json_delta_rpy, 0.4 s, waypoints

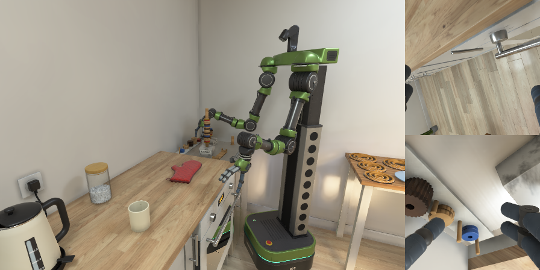R 584 -437 970, 34 19 -92, -48 88 1, 61, tips 0 -40 145, 12 39 147, -12 39 147. L 583 464 982, 61 29 -74, -66 -32 -68, 126, tips 0 75 145, 12 -74 147, -12 -74 147. Base. Camera 894 1369 1513, -18 -94 -28, -98 19 -1

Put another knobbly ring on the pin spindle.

{"right": {"position": {"x": 111.8, "y": -20.9, "z": -42.7}, "rotation": {"roll": 0.0, "pitch": -0.8, "yaw": 10.8}, "grip": 0.49, "thumb": {"thumb_x": 0.0, "thumb_y": -0.3, "thumb_z": 0.0}, "index": {"index_x": 0.0, "index_y": 0.6, "index_z": 0.0}, "middle": {"middle_x": 0.0, "middle_y": 0.9, "middle_z": 0.0}}, "left": {"position": {"x": -0.2, "y": -0.2, "z": 0.2}}, "base": {"forward": 0.1, "left": 0.2, "turn_left": 0.0}}
